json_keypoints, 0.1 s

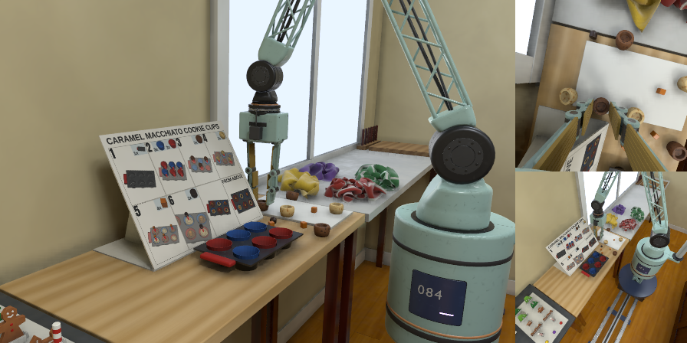R 143 -497 54, 0 0 -100, -10 100 0, 38. Base. Camera 1216 133 397, -84 -50 -21, -52 85 2
{"arm": {"points": [143.4, -497.3, 173.8, 146.3, -526.2, 53.8, 140.6, -468.3, 53.9]}, "base": [0.0, 0.0, 0.000]}

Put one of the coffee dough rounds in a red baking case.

{"arm": {"points": [143.2, -497.0, 187.8, 145.8, -523.2, 67.8, 140.7, -470.6, 67.8]}}
